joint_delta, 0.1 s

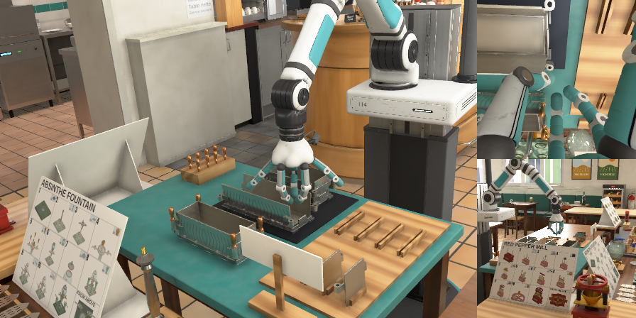R joints 2 35 101 1 42 -35, 611 -17 958, 3 1 -100, 84 54 3, 20, tips 0 -18 146, 113 -37 129, 10 15 147, -10 15 147, -112 -37 130. Torso joints 745. Base. Camera 1520 599 1497, -70 -61 -37, -62 78 -9

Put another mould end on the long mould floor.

R449550411503541395501t500500500i500500500m500500500r500500500l500501500 B500500500
